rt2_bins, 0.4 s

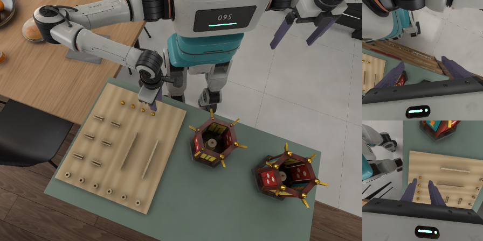R 330 -266 1010, 1 1 -100, 86 -51 0, 40. L 241 236 1183, 0 0 -100, 0 100 0, 128. Base. Camera 674 -260 1772, -32 10 -94, 16 99 5

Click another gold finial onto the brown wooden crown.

0 111 113 59 128 129 160 176 128 128 128 128 128 128 0 128 128 128
